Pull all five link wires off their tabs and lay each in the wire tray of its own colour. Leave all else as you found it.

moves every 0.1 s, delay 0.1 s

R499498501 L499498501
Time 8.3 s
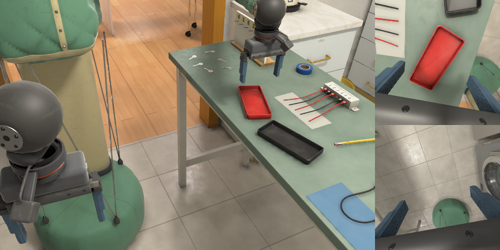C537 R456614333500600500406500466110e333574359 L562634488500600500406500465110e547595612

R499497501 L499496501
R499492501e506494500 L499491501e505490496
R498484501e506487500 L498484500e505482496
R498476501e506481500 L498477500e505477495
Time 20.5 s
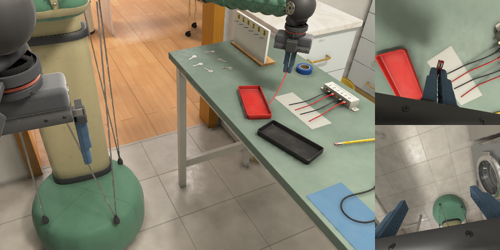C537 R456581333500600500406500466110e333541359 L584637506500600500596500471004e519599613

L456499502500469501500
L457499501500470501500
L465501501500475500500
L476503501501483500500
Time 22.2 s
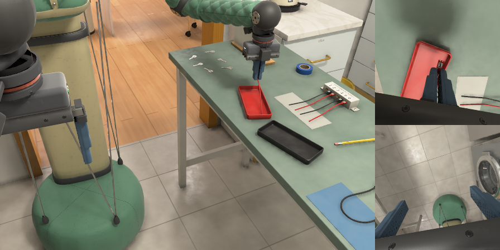C537 R456581333500600500406500466110e333541359 L564649507500600500598500520004e497615612

L499525501e497504496
L498516501499500500510
L499506500499500500505
hold
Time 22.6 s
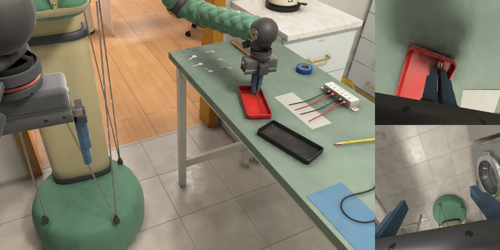C537 R456581333500600500406500466110e333541359 L564659508499600500598501520004e494616612

hold
hold
hold
hold
L499485501500501500500
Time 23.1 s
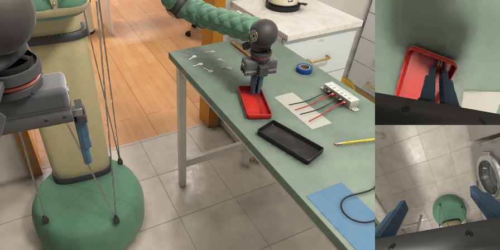C537 R456581333500600500406500466110e333541359 L564660507499600500598501520008e494616612

L503472501500503500500
L517466499500511499500e533483499
L531470498500520500500
L541477497500527500500
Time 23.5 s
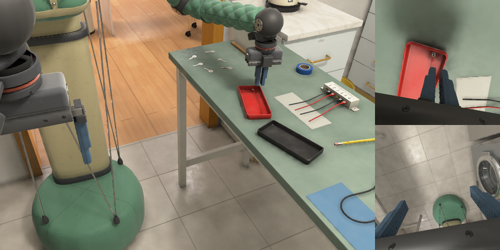C537 R456581333500600500406500466110e333541359 L571648507500600500600500504008e505609613

L543488497500529500500
L543495497500529500500
L544496497500529500500e544469491
L543497497500529499500e542469490
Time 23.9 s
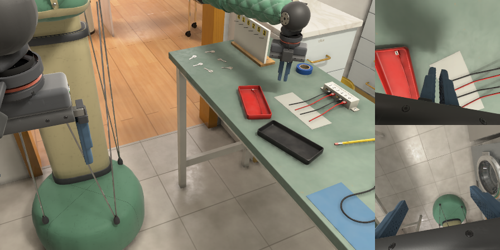C537 R456581333500600500406500466110e333541359 L591645505499600500592501462008e523596612

L542497497500529499500e538472488
L544498497499530500500e537472485
L543499497499529500500
L544504497500529499500
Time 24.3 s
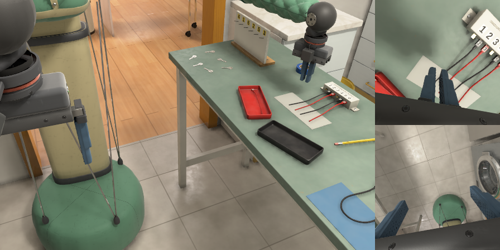C537 R456581333500600500406500466110e332541359 L610645504499600500567501426008e537584608

L540510497500527499500
L529516498500520499500
L517518500500512500500
L506511501500505500500
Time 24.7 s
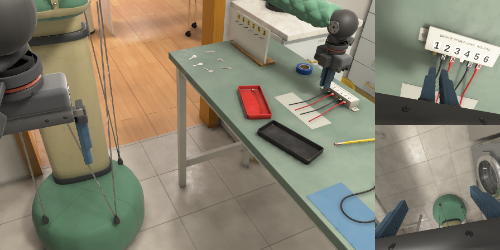C537 R456581333500600500406500466110e332541359 L623652503499600501543501410008e545579602

hold
L498498501499500499500
hold
hold
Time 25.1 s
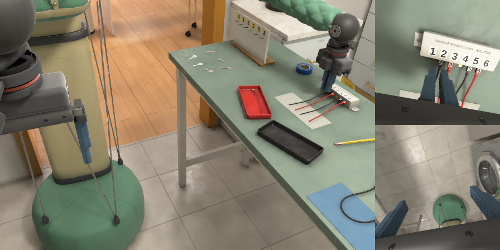C537 R456581333500600500406500466110e332541359 L624653503500600500541500409008e545580602

L498502500
L498506500
L498507500
L499505500
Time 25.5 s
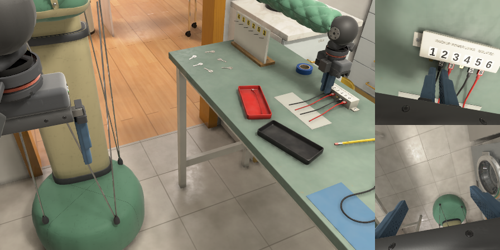C537 R456581333500600500406500466110e332541359 L624656503500600500541500409008e545580601

L499503500
L499502500
hold
hold
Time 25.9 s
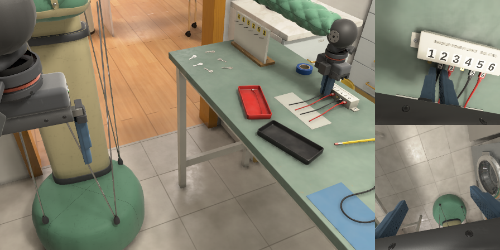C537 R456581333500600500406500466110e332541359 L624658503500600500541500409008e545581601

hold
L498498501500500500492
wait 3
L498498500
L496498500e505498494
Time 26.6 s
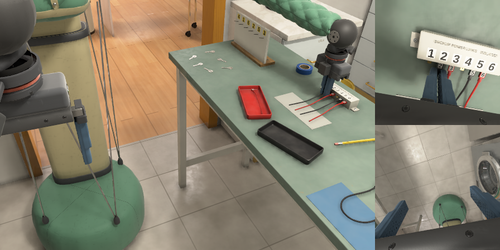C537 R456581333500600500406500466110e332541359 L624658503500600500541500409004e545581601

L495498498500497500500
L496498496500490500500
L495498498500496501500
L493498503499514501500
